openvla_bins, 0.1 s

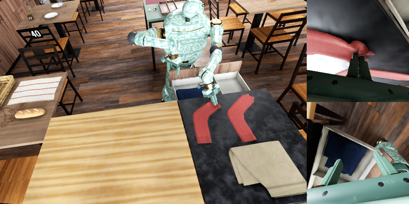R 146 -229 1360, 8 68 73, -71 -47 52, 76. L 416 7 1250, 39 87 31, 81 -48 34, 3. Base. Camera 1780, -9 -67 -74

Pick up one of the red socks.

128 128 128 128 128 128 175 128 128 128 128 128 128 8 128 128 128
